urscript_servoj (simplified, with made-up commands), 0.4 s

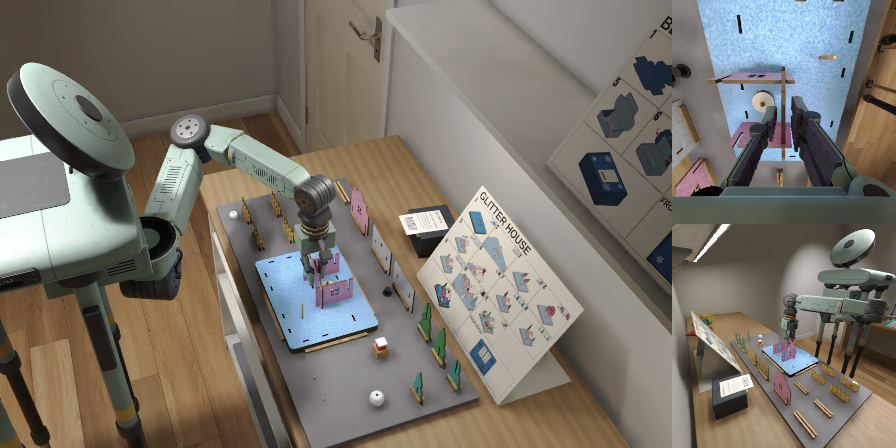R joints -65 106 77 126 70 91 28, 598 -7 113, 0 1 -100, -100 1 0, 18. Torso joints 617. Base. Camera 173 -1180 1405, 28 69 -67, 93 -36 2
servoj([-1.1296, 1.8539, 1.3501, 2.1940, 1.2184, 1.5851, 0.4828])
rq_move(217)
set_torso([0.617])
set_base([0.000, 0.000, 0.0000])

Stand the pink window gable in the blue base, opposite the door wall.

servoj([-1.1317, 1.9029, 1.2544, 2.1378, 1.1274, 1.6502, 0.5042])
